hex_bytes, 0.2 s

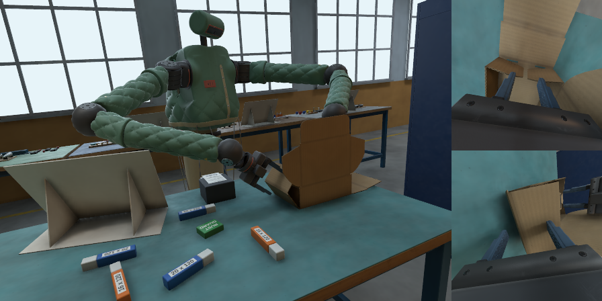R 144 313 812, 71 65 27, 61 -76 22, 79. L 396 318 904, 0 100 0, 35 0 -94, 46. Base. Camera 1203, -2 22 97, 100 10 0

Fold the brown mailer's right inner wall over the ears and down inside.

7FE8AD8CC8B87F98024EC800800800800800800936800800800
